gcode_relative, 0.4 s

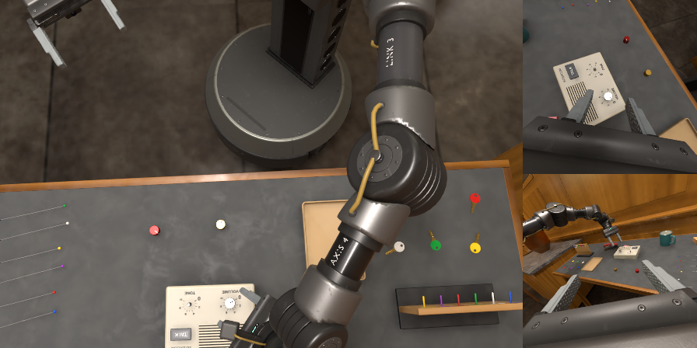R 493 -44 271, 25 95 -19, 96 -26 -8, 110. L 658 441 119, 8 -58 -81, -99 -14 0, 58. Camera 604 451 966, -19 -17 -97, -67 74 0

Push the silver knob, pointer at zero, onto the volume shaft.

T2 G91 G1 X-3.7 Y21.2 Z40.4 A0.0 B-0.2 C0.1 S61.0
